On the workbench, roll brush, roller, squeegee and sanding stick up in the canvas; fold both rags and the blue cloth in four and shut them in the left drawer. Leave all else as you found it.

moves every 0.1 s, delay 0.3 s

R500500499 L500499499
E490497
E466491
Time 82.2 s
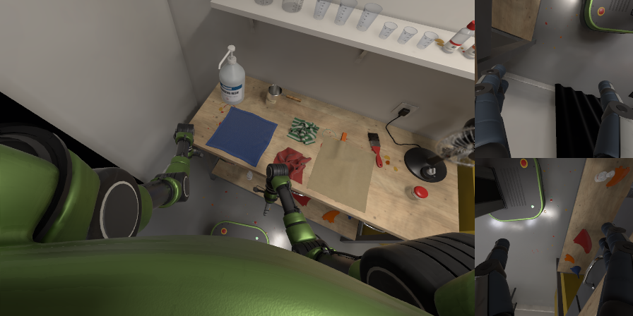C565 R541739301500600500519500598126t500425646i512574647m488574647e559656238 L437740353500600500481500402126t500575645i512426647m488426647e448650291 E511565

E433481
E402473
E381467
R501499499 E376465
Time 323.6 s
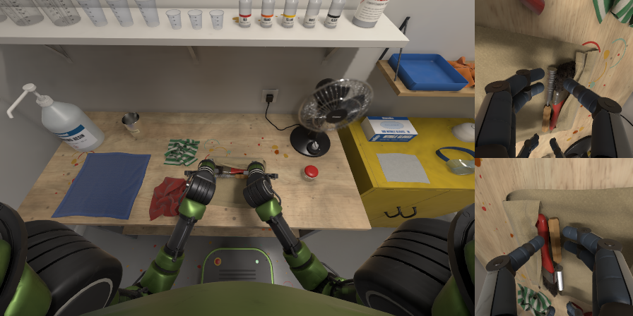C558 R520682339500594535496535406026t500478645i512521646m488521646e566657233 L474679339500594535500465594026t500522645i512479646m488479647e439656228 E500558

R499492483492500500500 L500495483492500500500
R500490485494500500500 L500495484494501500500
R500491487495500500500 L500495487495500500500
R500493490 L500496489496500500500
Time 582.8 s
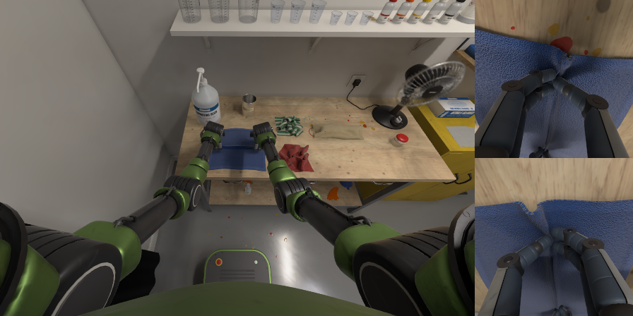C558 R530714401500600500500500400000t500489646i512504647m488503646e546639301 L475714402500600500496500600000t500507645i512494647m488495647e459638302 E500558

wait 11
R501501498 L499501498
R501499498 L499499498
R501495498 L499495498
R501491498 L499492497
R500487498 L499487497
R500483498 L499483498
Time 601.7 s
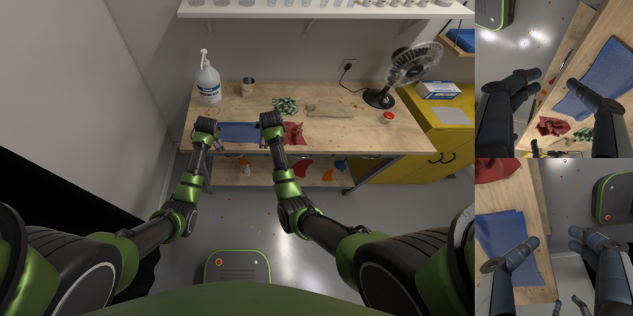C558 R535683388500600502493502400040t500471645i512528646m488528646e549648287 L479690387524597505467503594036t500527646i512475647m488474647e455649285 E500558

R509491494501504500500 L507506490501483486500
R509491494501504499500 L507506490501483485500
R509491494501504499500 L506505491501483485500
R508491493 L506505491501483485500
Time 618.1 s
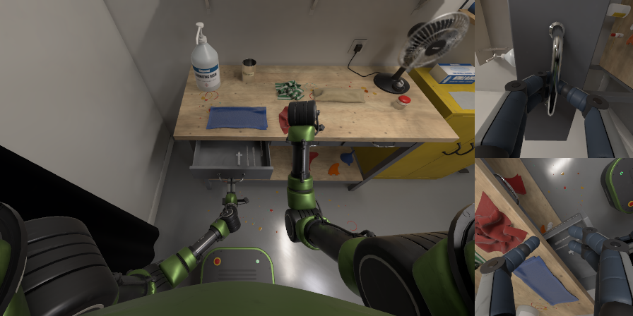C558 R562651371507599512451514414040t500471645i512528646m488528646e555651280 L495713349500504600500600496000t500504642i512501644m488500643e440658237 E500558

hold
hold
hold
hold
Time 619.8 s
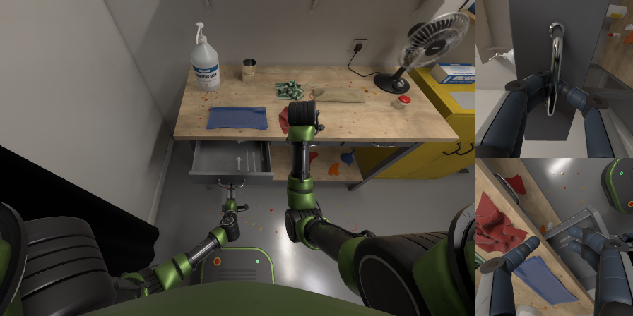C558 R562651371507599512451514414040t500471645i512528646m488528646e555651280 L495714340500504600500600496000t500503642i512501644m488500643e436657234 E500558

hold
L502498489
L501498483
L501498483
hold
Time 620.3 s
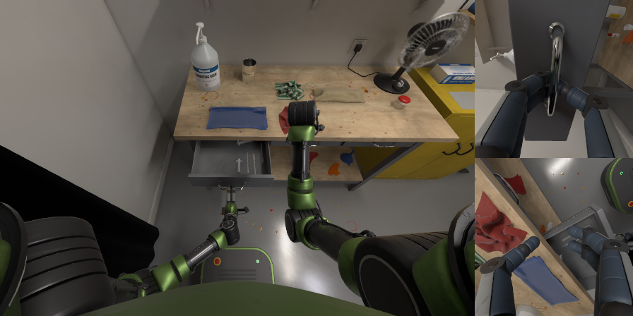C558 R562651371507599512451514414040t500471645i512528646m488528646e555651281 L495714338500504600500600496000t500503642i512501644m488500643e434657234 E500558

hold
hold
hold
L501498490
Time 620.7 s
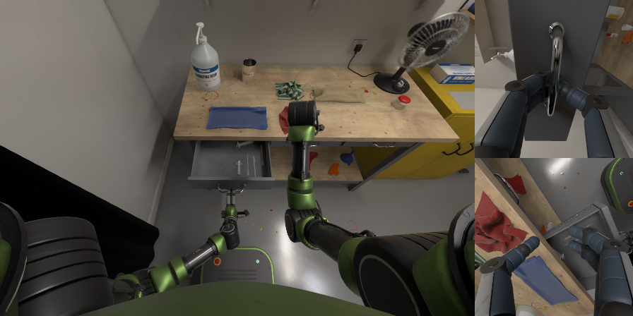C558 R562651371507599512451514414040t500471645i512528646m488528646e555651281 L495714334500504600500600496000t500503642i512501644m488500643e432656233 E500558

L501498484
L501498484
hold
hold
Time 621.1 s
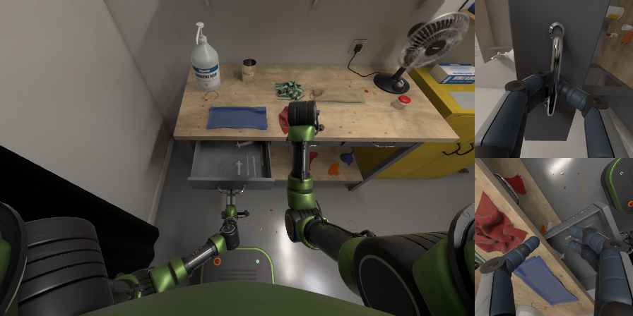C558 R562651371507599512451514414040t500471645i512528646m488528646e555651280 L495714333500504600500600496000t500503642i512501644m488500643e431656233 E500558

L502498496
hold
hold
L501498489
L501498483
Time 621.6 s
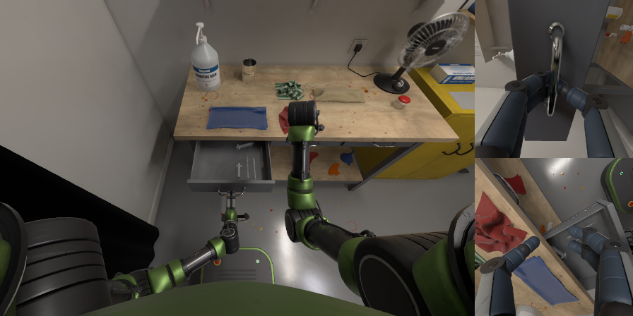C558 R562651371507599512451514414040t500471645i512528646m488528646e555651281 L495714330500504600500600496000t500503642i512501644m488500643e430656233 E500558

L501498484
hold
hold
L502498496
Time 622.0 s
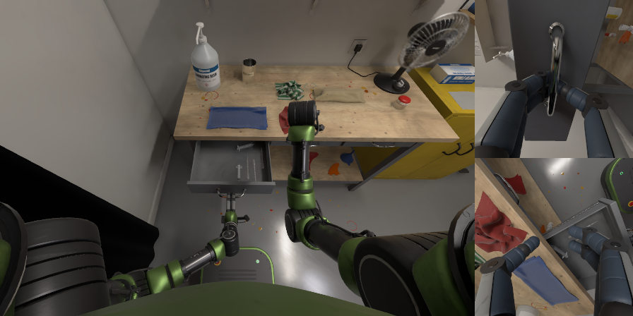C558 R562651371507599512451514414040t500471645i512528646m488528646e555651280 L495714327500504600500600496000t500503642i512501644m488500643e428656233 E500558

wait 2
L501498489
L501498483
L501498484
L502498489
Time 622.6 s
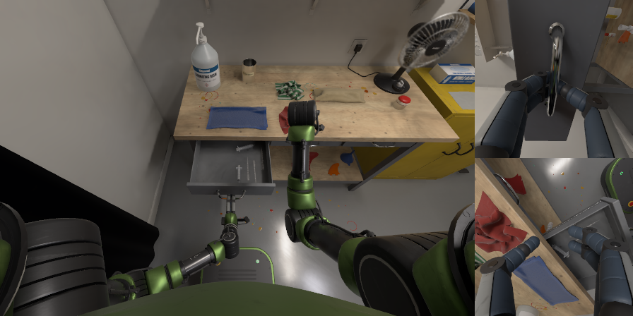C558 R562651371507599512451514414040t500471645i512528646m488528646e555651281 L495714326499504600500600496000t500503642i512501644m488500643e428655234 E500558

hold
hold
hold
L502498490
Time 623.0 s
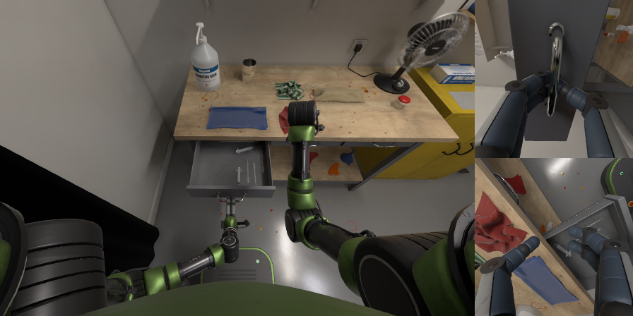C558 R562651371507599512451514414040t500471645i512528646m488528646e555651281 L495714323500504600500600496000t500503642i512501644m488500643e425655234 E500558

L501498484
L501498484
hold
hold
L502498496
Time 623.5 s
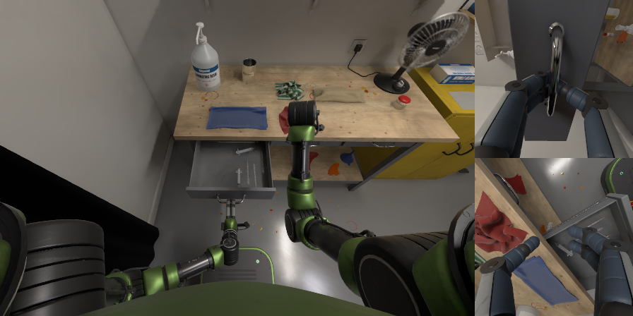C558 R562651371507599512451514414040t500471645i512528646m488528646e555651281 L495714320500504600500600496000t500503642i512501644m488500643e425655235 E500558

hold
Lt500484491i500510494m500510494
Lt500498500i500499500m500499500
Lt500510503i500489502m500490502
Lt500519503i500481502m500482503
Lt500522502i500480502m500480502
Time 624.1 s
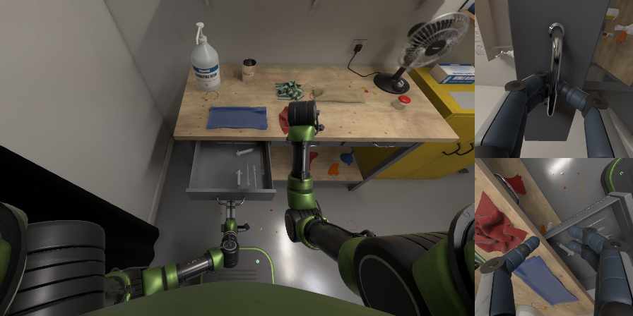C558 R562651371507599512451514414040t500471645i512528646m488528646e555651281 L495714319500504600500600496000t500503642i512500644m488499644e424655235 E500558

Lt500514501i500485501
Lt500505500
hold
hold
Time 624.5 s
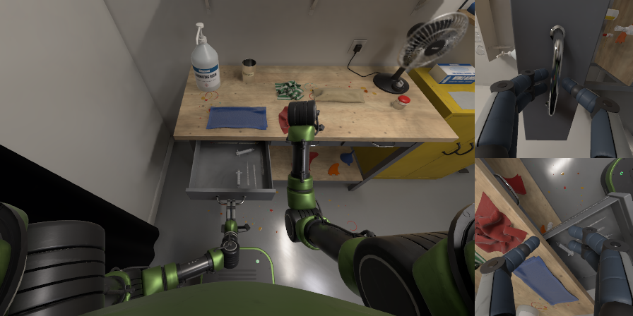C558 R562651371506599513451514414040t500471645i512528646m488528646e555651281 L495713319500504600500600496024t500523645i512482646m488481646e423655236 E500558

L500499500m500499500
hold
hold
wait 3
L500500500
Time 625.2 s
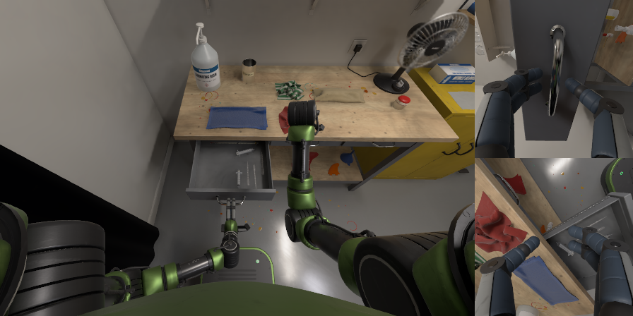C558 R562651371507599512451514414040t500471645i512528646m488528646e555651281 L495713319500504600500600496032t500525645i512476647m488476646e423655236 E500558

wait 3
Rt500495500i500505500m500505500 L500498496496500500500
Rt500487500i500513500m500513500 L500497493491500500500
R500499499500501500500t500479500i500521500m500521500 L499495489485500500500
R500499499500502500500t500475500i500525500m500526500 L499492487481500500500
R499499500500503500500t500475500i500526500m500526500 L500489485479500500500
R499500500500504500500t500483500 L501487484478500500500
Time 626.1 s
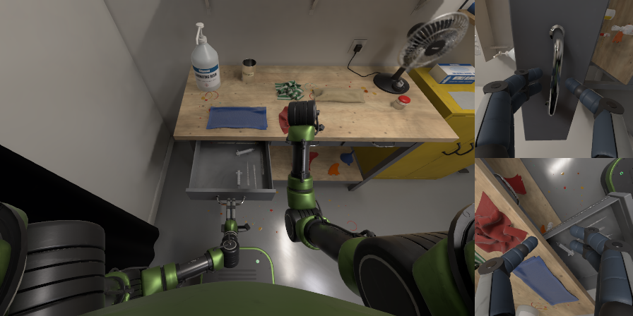C558 R562651371506599512451514414049t500466645i512533647m488533646e555651281 L495713318500508600500600492032t500525645i512476647m488476646e422654235 E500558

R499500501500505500500 L501480486478500500500
R499501502499505500500 L501473490479500500500
R498501503499505500500 L500465493481501500500
R497501504500505500500 L500460497484502502500
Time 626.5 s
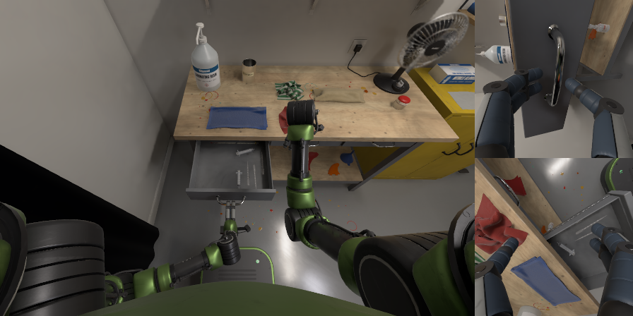C558 R562651372507599512448514416108t500437646i512563647m488562647e555651282 L495711313500532595500595468032t500525645i512476647m488476646e419653233 E500558

R497501504500505500500 L500457502488504505500
R497501504500505500500 L500458507490506509500
R497501505500505500500 L500461512492510511500
R497501506500505500500 L500466514494513510500
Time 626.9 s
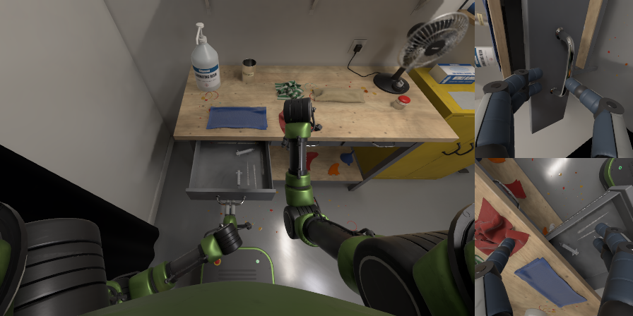C558 R562651373508599511443513419114t500434645i512565647m488565647e554650284 L495700310500554584499584446032t500525645i512476647m488476646e420653229 E500558

R497502506500505500500 L500474514497517507500
R496502506500505500500 L500481513499520504500
R495502506500504500500 L500485512501521503500
R495502506500504501500 L500485512502522503500
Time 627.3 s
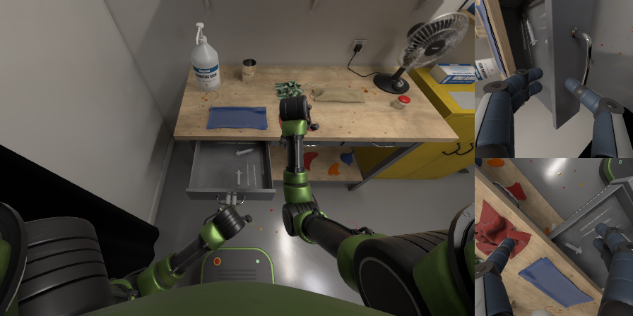C558 R560652375508599510438513423114t500434645i512565647m488565647e553649286 L495687314503563578484577438032t500525645i512476647m488476646e428655231 E500558

R496502506499505501500 L500486512502522503500
R496502507499505500500 L500486513502523503500
R496502507500505500500 L500486513503523503500
R495502507500504500500 L499485513503523503500
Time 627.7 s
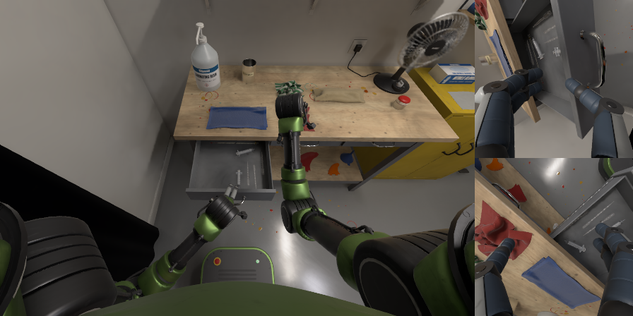C558 R559653377509599510434513426114t500434645i512565647m488565647e552648288 L495681318517564575468576443032t500525645i512476647m488476646e431655229 E500558

R495503506500504500500 L499486512503522503500
R495503506500505500500 L499486512503522504500
R495503506500505500500 L499486512504522505500
R495502506500505500500 L498486512504522505500
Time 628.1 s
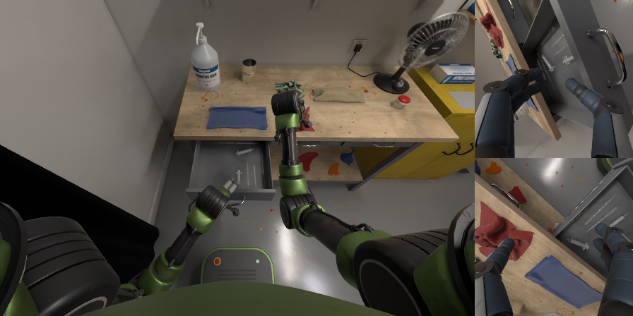C558 R557654380509599508429512430114t500434645i512565647m488565647e551646290 L496675323537563568449575458032t500525645i512476647m488476646e434656228 E500558

R495502506500504501500 L497487513504522505500
R495502506500504500500 L497487513504522506500
R495503505500504500500 L497487513505522506500
R495503505500505500500 L497488512505522506500
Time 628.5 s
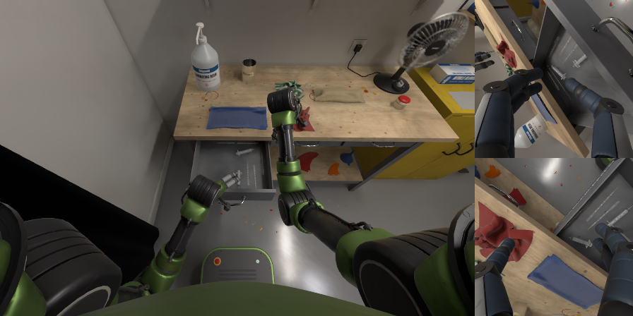C558 R556655382509599507426512434114t500434645i512565647m488565647e550645293 L496671327550563560438574474032t500525645i512476647m488476646e439657230 E500558

R495503504500505501500 L496488512505521507500
R495502504500505500500 L495488512505521508500
R495502503500505500500 L495488513505521508500
R494502503500505500500 L495488513505521508500
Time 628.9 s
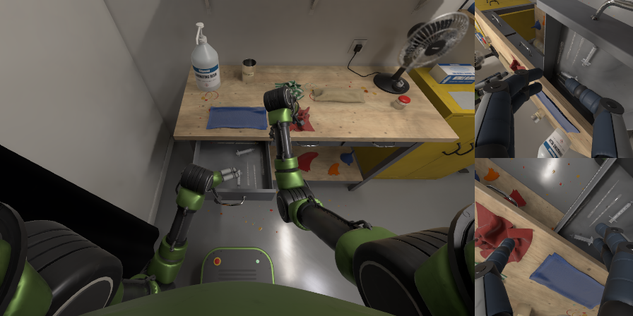C558 R554657385509599507422511439114t500434645i512565647m488565647e548643295 L495666332561564546428570499032t500525645i512476647m488476646e443658236 E500558

R494502503500505501500 L494489512505520508500
R494503503500505500500 L493489512505520509500
R494503503500505500500 L493489512505520509500
R494503503500505500500 L493490513505520510500
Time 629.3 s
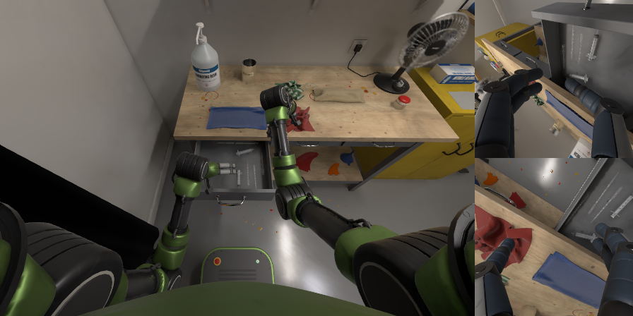C558 R552658386509599506418511444114t500434645i512565647m488565647e547642297 L493663337566568534425562522032t500525645i512476647m488476646e447658243 E500558

R493502503500505501500 L492490512505520510500
R493503502500506501500 L492490512506519511500
R492503502500506500500 L491490512506519511500
R492504502500506500500 L491491512506519511500
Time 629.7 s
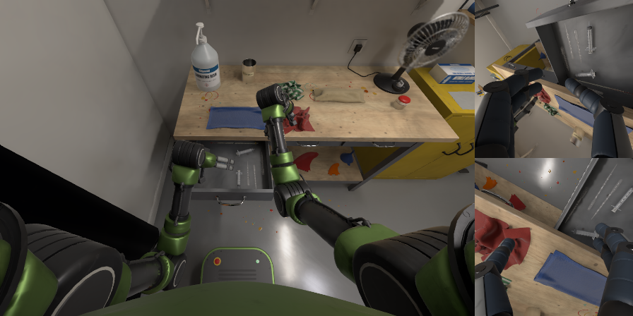C558 R550659388509599505415511449114t500434645i512565647m488565647e546641298 L491659341565573521427552544032t500525645i512476647m488476646e449658252 E500558

R492503502500505500500 L491491512505519512500
R492503502500505500500 L490491512505519512500
R492503502500505500500 L490491512505518513500
R491504502500505500500 L489492512506518513500
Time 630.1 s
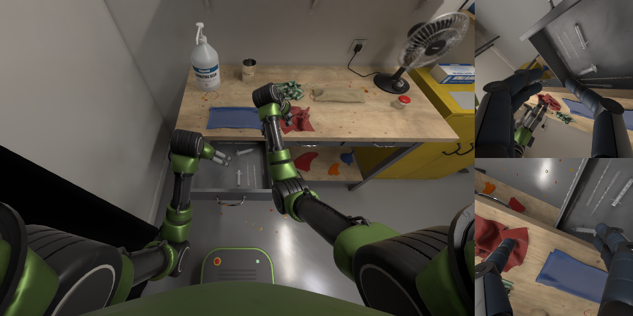C558 R547660389509599504411510455114t500434645i512565647m488565647e545639300 L487656345558580512434539564032t500525645i512476647m488476646e451657260 E500558

R491504502500505500500 L489492511506518513500
R490504502500505501500 L489492511505517514500
R491503502500506501500 L489492511505517514500
R491503502500506501500 L489492511505517514500
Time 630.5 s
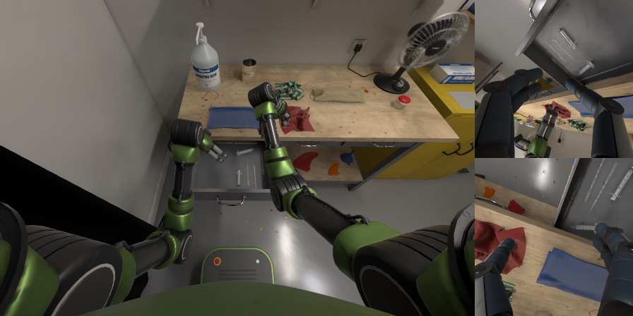C558 R544662390509599504409510460114t500434645i512565647m488565647e543637302 L484653350547588505445525580032t500525645i512476647m488476646e452655268 E500558

R491504501500506500500 L488493511505517515500
R490504501500505500500 L488493511505516515500
R490504501500505500500 L488493511505516516500
R490504501500505500500 L488493511505515516500
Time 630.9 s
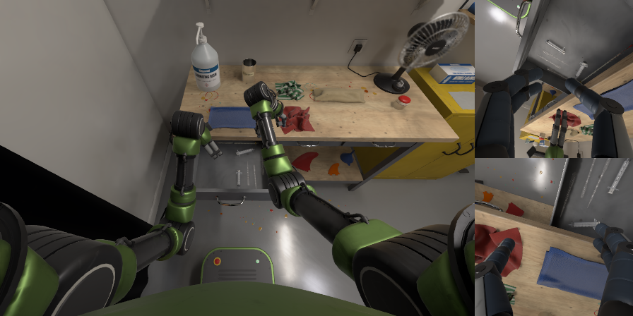C558 R541664391509600503406509467114t500434645i512565647m488565647e541635304 L479651354533595502461512591032t500525645i512476647m488476646e454653273 E500558

R491503501500505500500 L489494509504514515500
R492503501500504500500 L491495508503512513500
R494502500500503500500 L493496506502509510500
R496502500 L495497504502507507500
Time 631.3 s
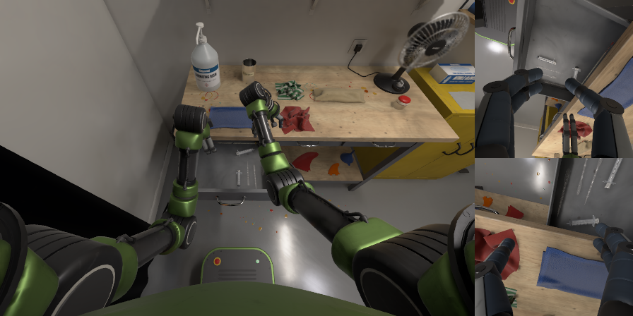C558 R537665392509600502404509473114t500434645i512565647m488565647e539633305 L474649358514599503478501598032t500525645i512476647m488476646e455652277 E500558

R498500499
L499498500501502502500
L500499499
hold
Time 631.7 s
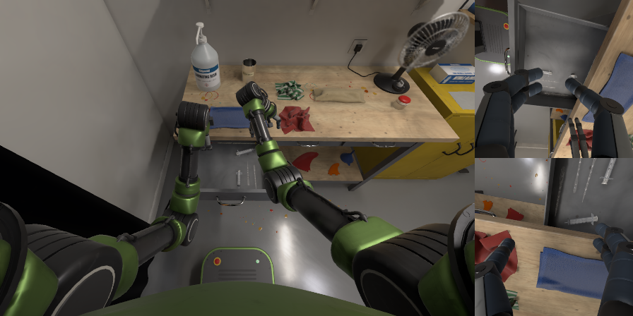C558 R535666392509600501403509477114t500434645i512565647m488565647e538632307 L471648361501600504491496599032t500525645i512476647m488476646e456651279 E500558

hold
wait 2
B506502500
B516506500
B527511500
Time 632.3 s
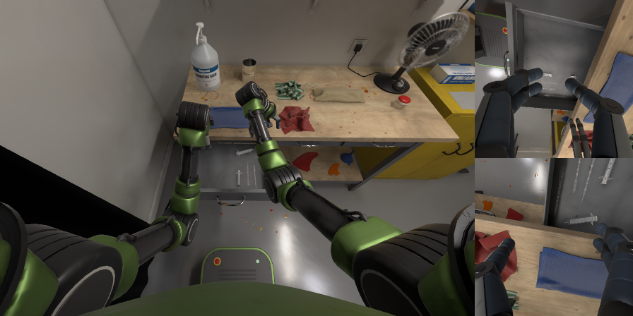C558 R535666392509600501403509477114t500434645i512565647m488565647e538632307 L471647361500600505493495600032t500525645i512476647m488476646e456651279 E500558

R498502504500501500500 B536514500
B543517500
B547518500
B547518500
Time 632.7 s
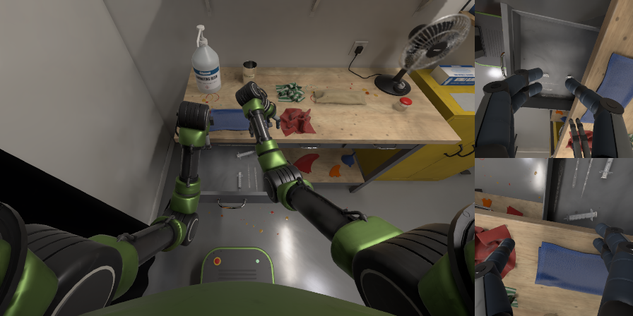C558 R534666394509600502403509477114t500434645i512565647m488565647e537632309 L470647363499600506493494600032t500525645i512476647m488476646e455651282 E500558

B544517500
B538515500
B531512500
B521508500
